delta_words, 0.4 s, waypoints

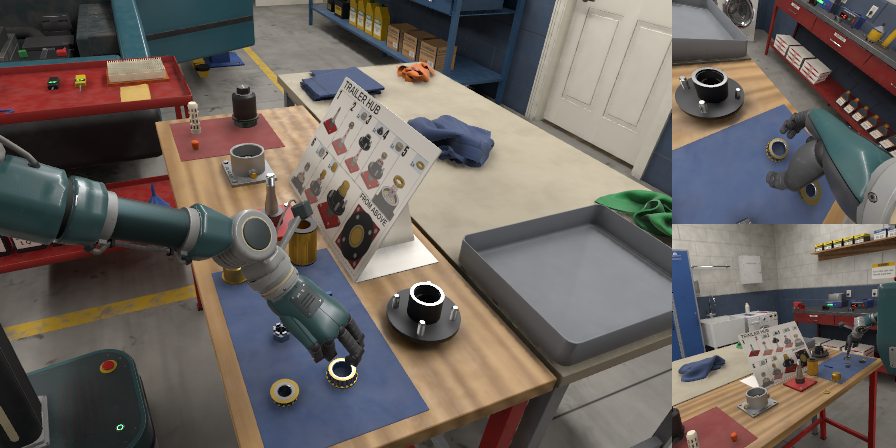R 12 570 509, 15 96 22, 81 0 -58, 64, tips 15 8 124, 24 86 125, 6 86 125, -10 40 66, -21 39 60. Base. Camera 633, 2 57 82, 100 -4 0

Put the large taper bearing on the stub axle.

R right 17 down 36 near 17 tipaway 0 open 1t500501500i500499500m500499500r500500500l500500500 B500500500
